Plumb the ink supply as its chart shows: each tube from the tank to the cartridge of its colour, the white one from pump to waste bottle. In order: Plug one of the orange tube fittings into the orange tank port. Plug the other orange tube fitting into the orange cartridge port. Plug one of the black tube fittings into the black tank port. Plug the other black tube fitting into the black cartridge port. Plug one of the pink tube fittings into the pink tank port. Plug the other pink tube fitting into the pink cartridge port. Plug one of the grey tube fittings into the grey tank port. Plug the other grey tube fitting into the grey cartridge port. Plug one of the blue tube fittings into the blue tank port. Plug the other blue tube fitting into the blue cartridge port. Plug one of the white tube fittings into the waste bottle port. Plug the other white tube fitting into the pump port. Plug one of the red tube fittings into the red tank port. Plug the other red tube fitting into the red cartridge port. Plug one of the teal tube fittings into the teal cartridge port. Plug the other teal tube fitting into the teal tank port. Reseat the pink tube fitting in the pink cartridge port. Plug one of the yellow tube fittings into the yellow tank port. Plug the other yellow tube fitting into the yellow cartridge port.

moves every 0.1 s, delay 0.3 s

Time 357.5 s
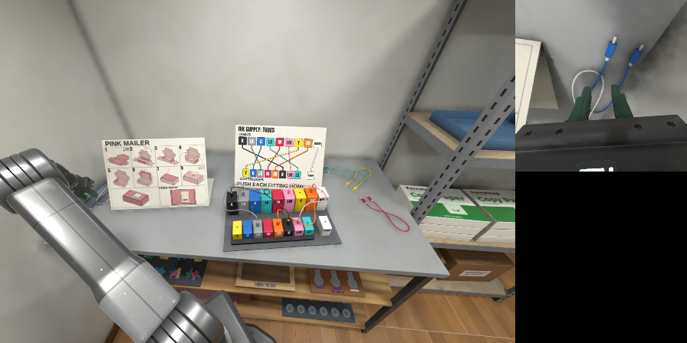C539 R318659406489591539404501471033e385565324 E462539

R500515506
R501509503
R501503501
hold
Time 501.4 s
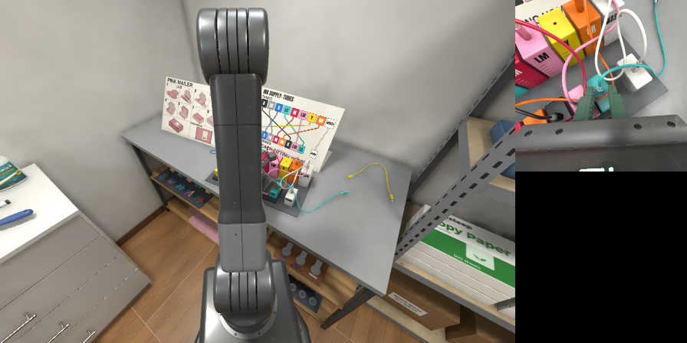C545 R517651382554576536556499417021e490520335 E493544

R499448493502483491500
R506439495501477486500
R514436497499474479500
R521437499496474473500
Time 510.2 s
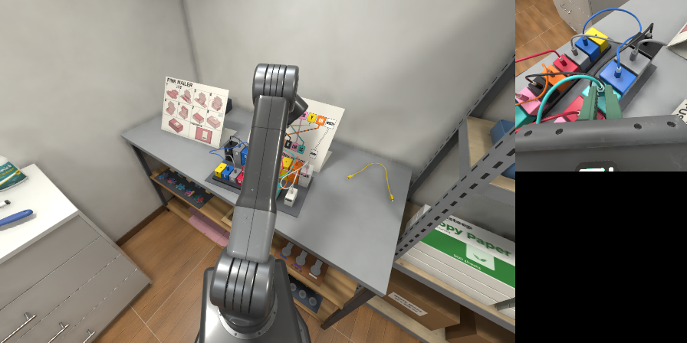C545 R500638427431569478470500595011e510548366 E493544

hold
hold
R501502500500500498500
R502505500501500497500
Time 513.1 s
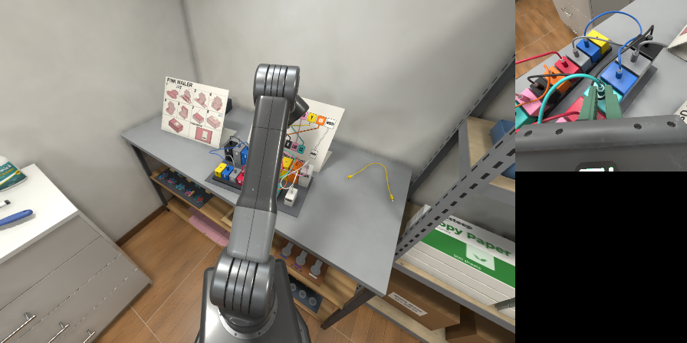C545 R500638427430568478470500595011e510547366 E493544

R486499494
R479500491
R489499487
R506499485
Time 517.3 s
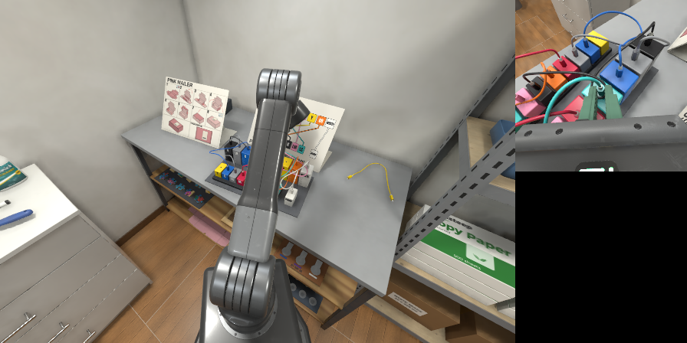C545 R500641427427565478470499595011e512551368 E493544

R500506498
R500503498
R500499498
R499498498
hold
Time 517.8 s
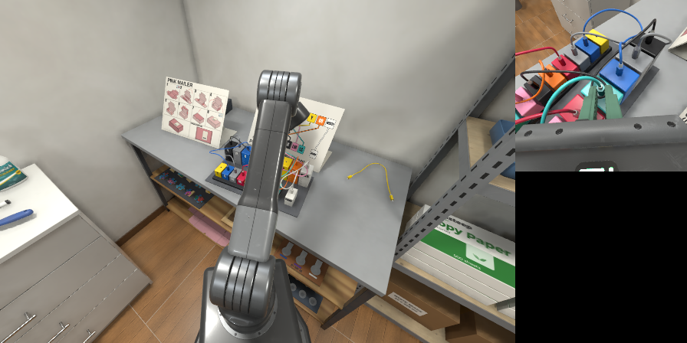C545 R500642427427564478470499595011e512552369 E493544

hold
R500498498500500500510
hold
hold
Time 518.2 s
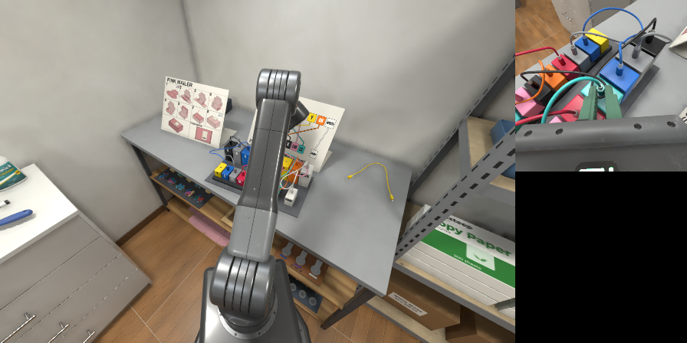C545 R500642427428565478470499595011e512551368 E493544

hold
R500496500
R501490500
R503480500499502497500
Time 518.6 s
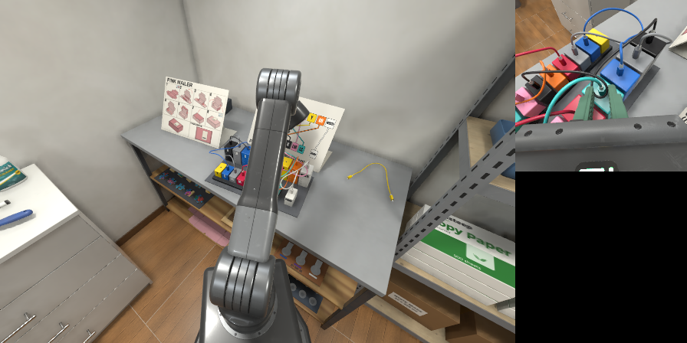C545 R500642427428565478470499595021e512551368 E493544

R505468501498505491500
R507457502497512484500
R507451502496519477500
R507449501495525473500
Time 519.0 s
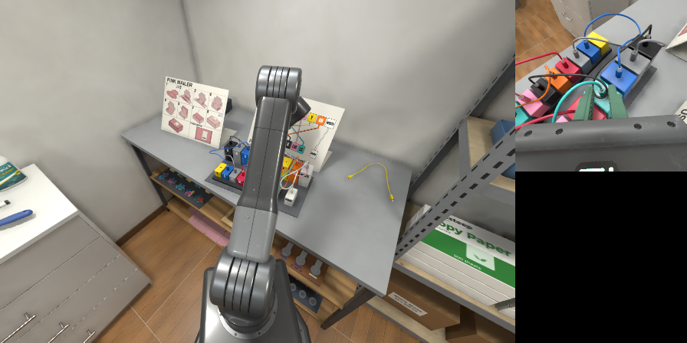C545 R501634427431569479474503596021e510546364 E493544

R507452501495529472500
R507456500497531474500
R506458497500533476500
R504460490503535478500
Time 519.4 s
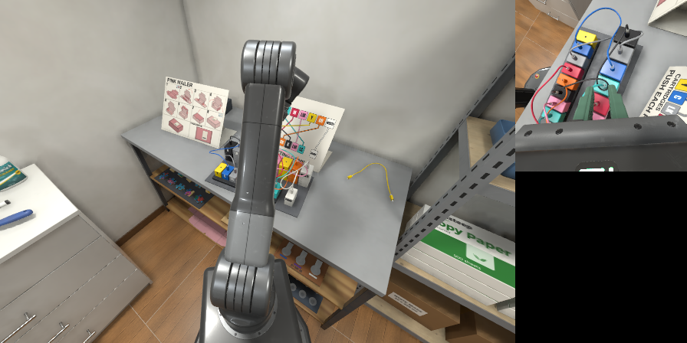C545 R505616428451587491505512599021e504533353 E493544

R502462481504536479500
R499469471506536480500
R497477464509537481500
R495485457512536483500
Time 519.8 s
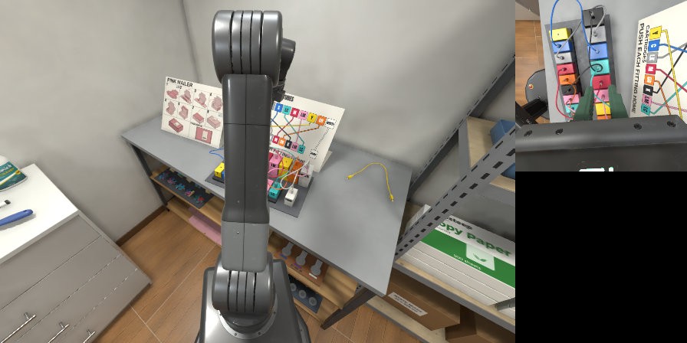C545 R507599426484598508555502584021e495521336 E493544

R493491453516535485500
R492497450520532488500
R492500449524527491500
R493507450527522496500
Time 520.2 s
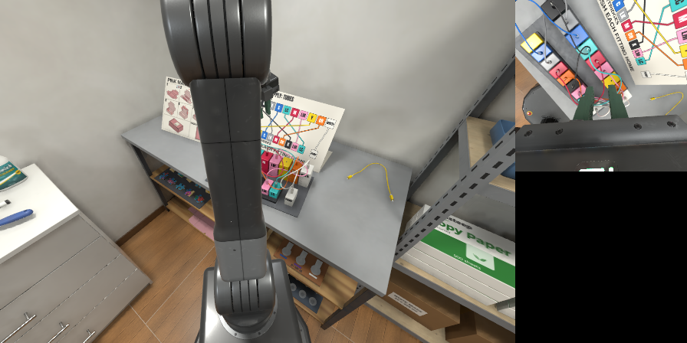C545 R506590410518596522586474543021e489511312 E493544

R493515452527519501500
R494526458525516505500
R495538466522514508500
R496549477517515512500
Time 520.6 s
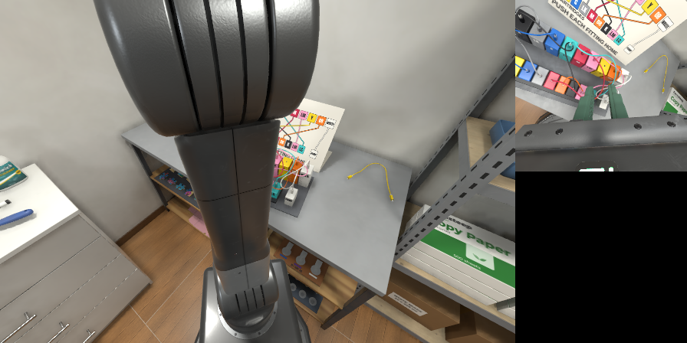C545 R502591390540581543590457496021e491508285 E493544

R498556487512517515500
R500562495508520517500
R500566499504521519500
R501563501500520517500
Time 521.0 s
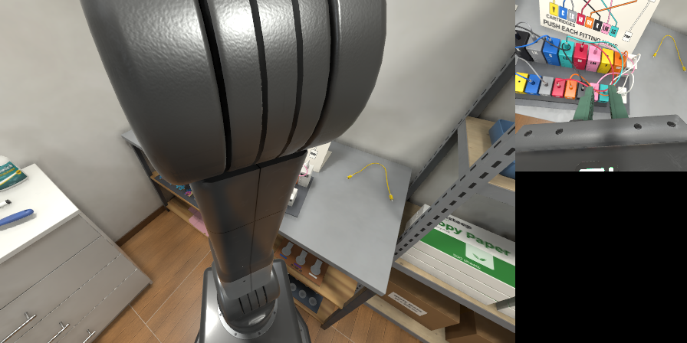C545 R499608377542571556590474465021e495508276 E493544

R502554502498517514500
R503539503497512509500
R503523502498506505500
R502511501
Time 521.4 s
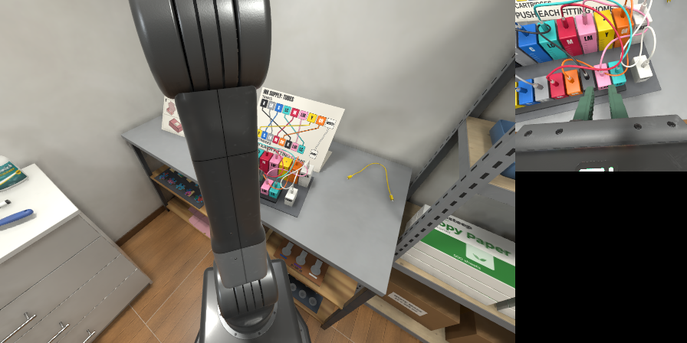C545 R500635376540578548579497439021e486509302 E493544

hold
hold
hold
R500500500499500500500
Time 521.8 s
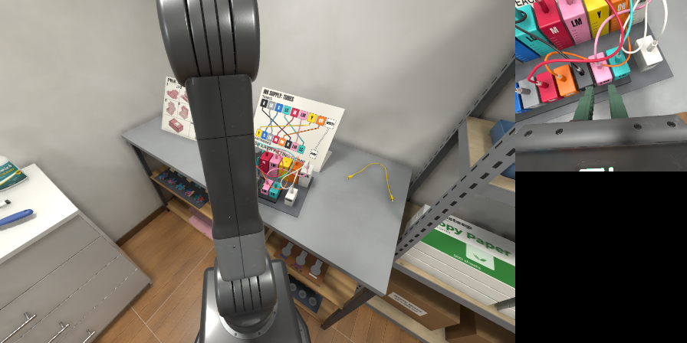C545 R500644377538582543574500433021e485513317 E493544

hold
R502501503
R506503506
R510507511
R513511515
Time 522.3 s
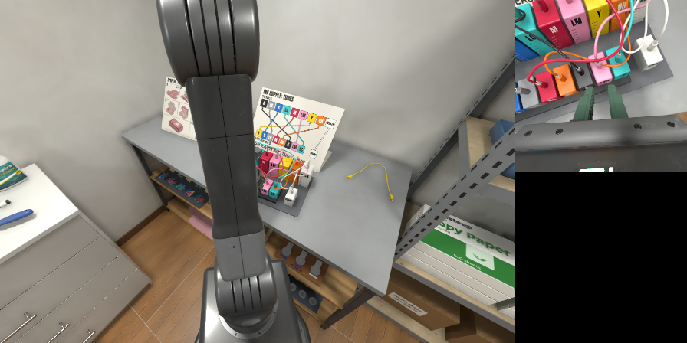C545 R500644377538582542574500433021e485513317 E493544

R515512516
R515511516
R511508512
R506505508
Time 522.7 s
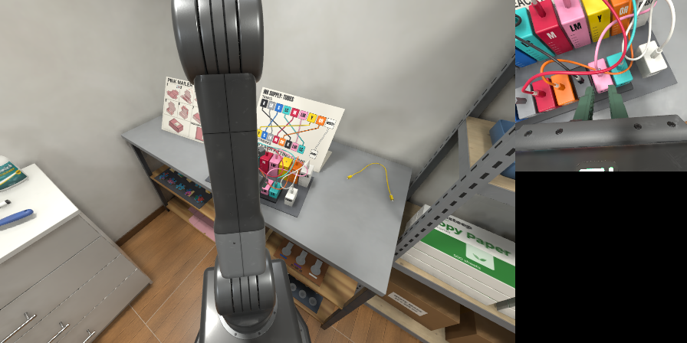C545 R504647382538582542574500433021e488515323 E493544

R503502503500500499500
hold
hold
R499499499500500500479
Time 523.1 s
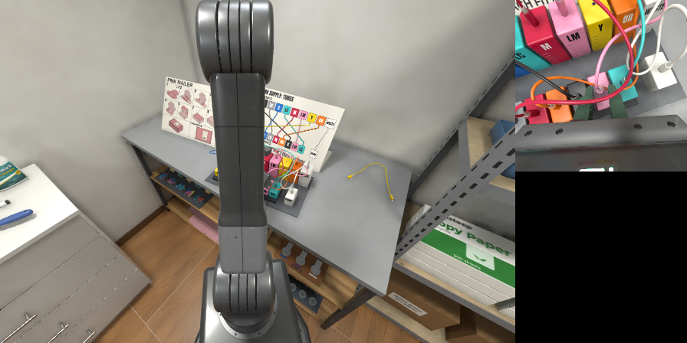C545 R509651387538582542574500433021e492518330 E493544

hold
hold
hold
hold
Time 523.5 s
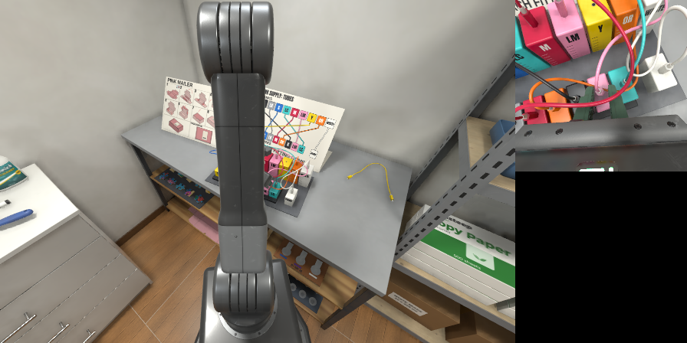C545 R509651387539582542574499433021e491518331 E493544

hold
R500499500
R501497500
R501494500
R501490500501500500500
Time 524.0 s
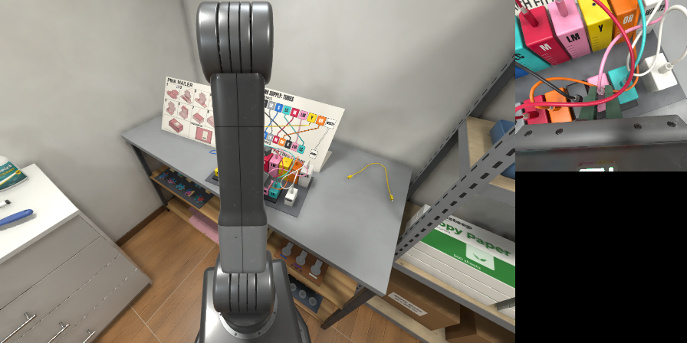C545 R509651387539582542574499433011e491518331 E493544

R501490500
hold
R500498500
hold
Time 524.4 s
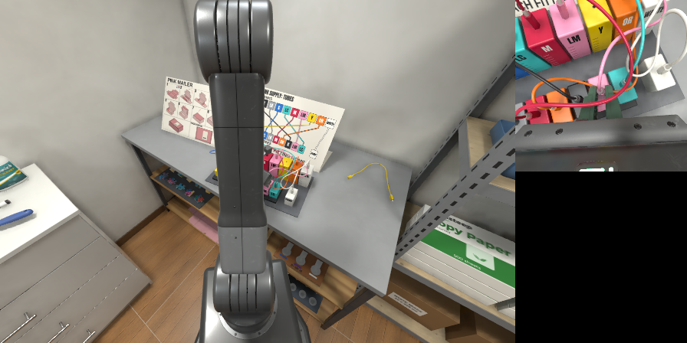C545 R509648387539582542574500433011e491517328 E493544

hold
hold
hold
R500500500
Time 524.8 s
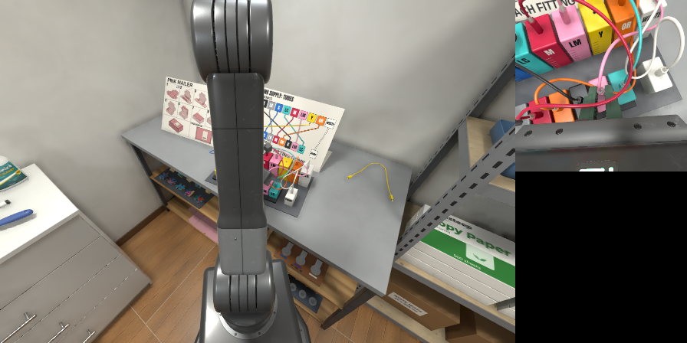C545 R509648387539582542574499433011e491517327 E493544

hold
R501500500
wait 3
R496499496498500502500
R493499493496500504500
R493501493497500503500
R496504496
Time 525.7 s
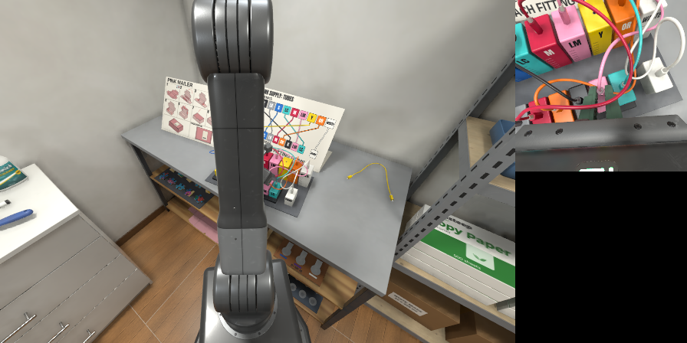C545 R510648388539582542574499433011e491517327 E493544

hold
R499501499
hold
hold
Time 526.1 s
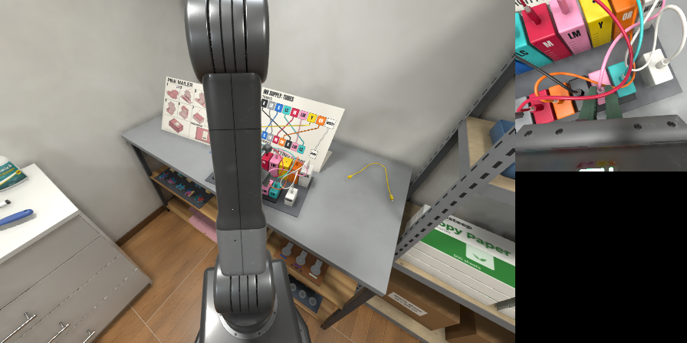C545 R507649385536585539574500433011e489516326 E493544

R502500501
R505501503499500501500
R506501505
R506500505
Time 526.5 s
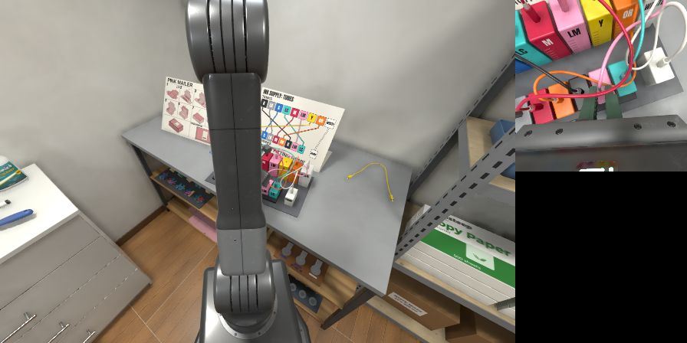C545 R507649385536585539574500433011e489516326 E493544

R504499502
R501500500
R500502500
R500505500
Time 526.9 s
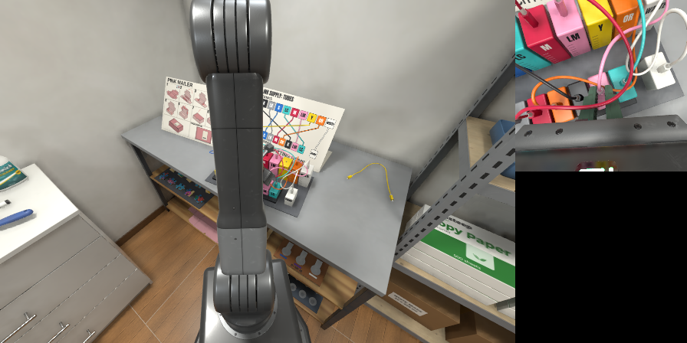C545 R509649387535586538574500433011e491517328 E493544

R501508500
R500510500
R501511500
R501511500
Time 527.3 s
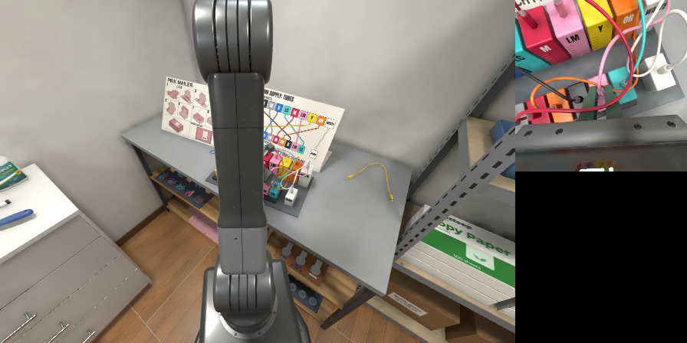C545 R510650388535586538574500433011e491517329 E493544

hold
hold
R501503499
R500500499
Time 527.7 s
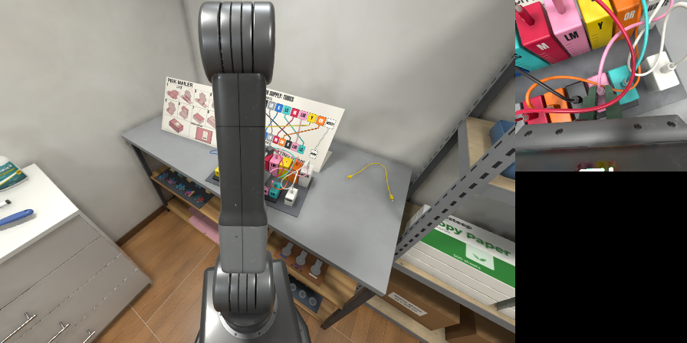C545 R510652388535585539574500433011e492518331 E493544

R500499499
hold
hold
R500499499500500500510
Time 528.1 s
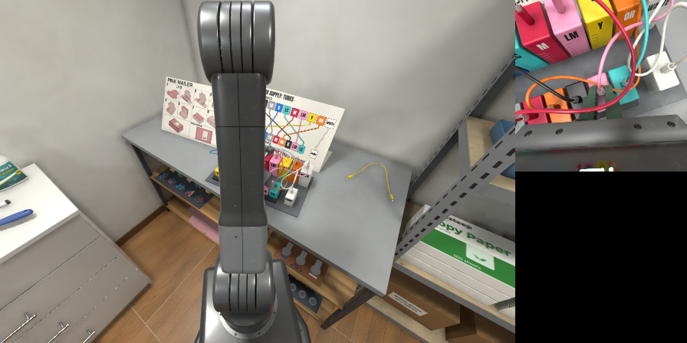C545 R510652387535585539574500433011e492518330 E493544

hold
hold
hold
R500499499
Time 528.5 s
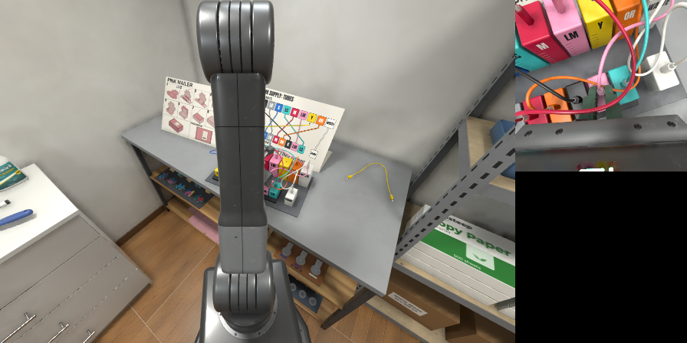C545 R509652387535586538574500433012e492518330 E493544

R497496495
R492492490500499499507
R485485482500494497500
R481476476500489493500
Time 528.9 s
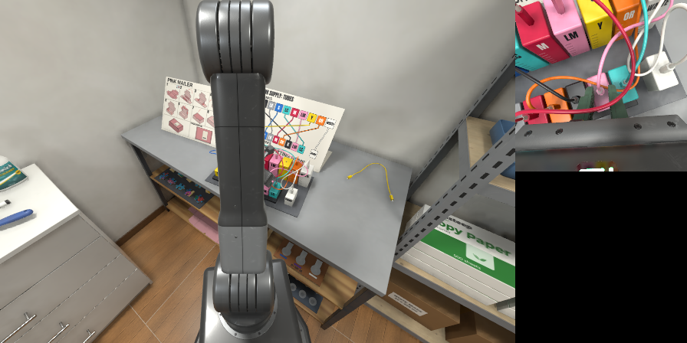C545 R509651387535586538574500433021e492518330 E493544

R485460474502483487500
R492445477504479482500
R504437485504480478500
R513435493503483475500
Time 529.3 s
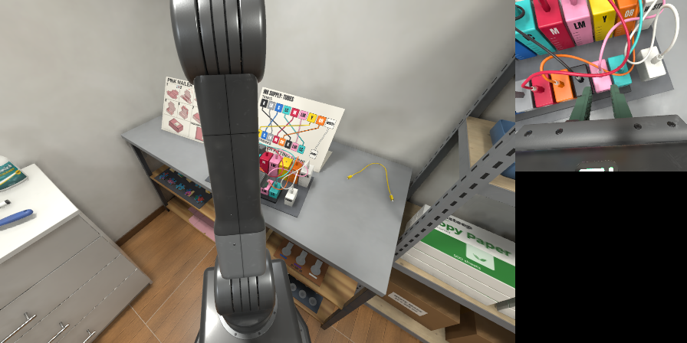C545 R502640378537581544583492445028e487512312 E493544

R519435499500486472500
R521435502496488471500
R524436503491492471500
R528438503487496471500
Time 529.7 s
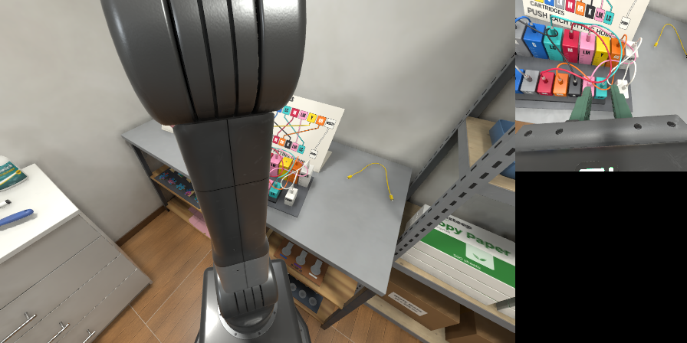C545 R505617374547567557588467465028e490508288 E493544

R536444504480502473500
R543453505474508476500
R548466506470512481500
R549478505468514486500
